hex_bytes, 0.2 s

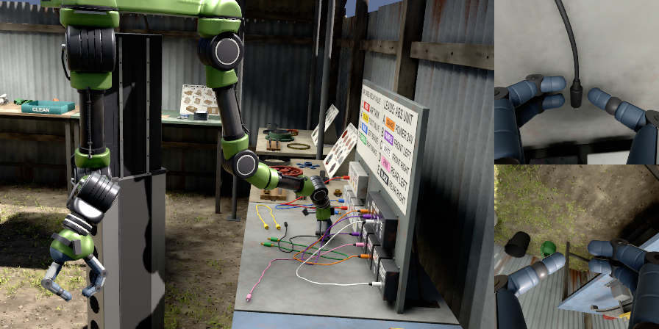R -342 574 1039, 15 96 -22, 83 0 56, 25, tips 0 -21 130, 12 20 131, -12 20 131. L 344 765 1922, 15 99 -7, 41 0 91, 24, tips 0 21 129, 12 -20 131, -12 -20 131. Base. Camera 766, 1 24 97, 100 -5 0

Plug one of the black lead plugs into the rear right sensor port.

8007FB802800800800CE68008008008008008008008008008017FC7FC800800800CEC8008008008008008008007FF7F2800800800
